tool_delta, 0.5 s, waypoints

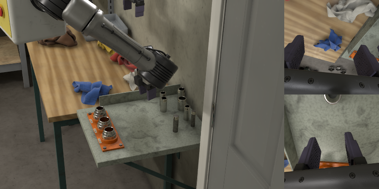R 30 955 1673, 9 99 5, 55 -1 -83, 47. L -33 728 2023, 0 100 0, 51 0 -86, 94. Camera 1057, 0 50 87, 100 -1 0

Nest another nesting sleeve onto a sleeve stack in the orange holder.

R632542525498509528500 L500500500
